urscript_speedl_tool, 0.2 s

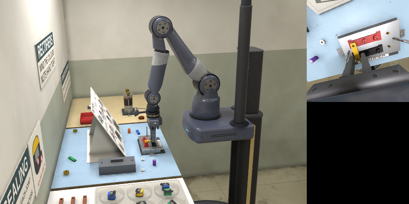R -18 708 1569, -1 100 0, -15 0 99, 20. Base. Camera 771, -1 31 95, 100 2 0

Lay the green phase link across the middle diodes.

speedl(in_tool([0.008, -0.013, -0.100, 0.03, -0.04, -0.09]), a=5)
rq_move(180)
set_base([0.000, 0.000, 0.00])
